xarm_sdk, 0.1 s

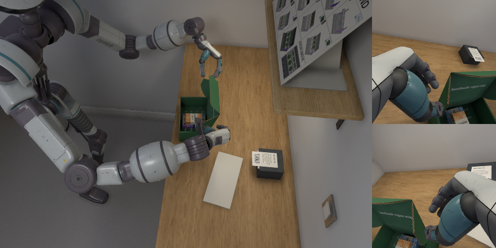R 806 -8 1051, -36 68 -63, 93 33 -17, 30, tips 22 33 153, 30 83 155, 6 83 154. L 705 303 1059, 2 -75 -66, -96 -21 21, 30, tips 21 -33 153, 30 -83 154, 6 -83 155. Base. Camera 916 -831 2220, -16 56 -81, 96 28 0
right.set_servo_cartesian([806.0, -8.0, 1050.5, -164.7, -48.9, 98.2])
right.set_gripper_position(212)
right.move_thumb(21.7, 32.9, 153.1)
right.move_index(30.2, 82.8, 154.9)
right.move_middle(6.2, 83.3, 154.0)
left.set_servo_cartesian([705.3, 302.7, 1059.4, 162.4, -46.4, -64.8])
left.set_gripper_position(211)
left.move_thumb(21.1, -32.8, 153.1)
left.move_index(30.0, -82.7, 154.3)
left.move_middle(6.3, -82.8, 154.5)
base.move(0.0, 0.0, 0.0)

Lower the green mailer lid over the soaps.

right.set_servo_cartesian([814.1, -4.5, 1048.9, -166.4, -49.7, 101.1])
right.set_gripper_position(208)
right.move_thumb(21.4, 32.3, 153.2)
right.move_middle(6.2, 82.8, 154.3)
left.set_servo_cartesian([727.0, 305.9, 1055.7, 166.6, -48.6, -72.9])
left.set_gripper_position(209)
left.move_thumb(21.0, -32.6, 153.1)
left.move_index(30.6, -82.1, 154.1)
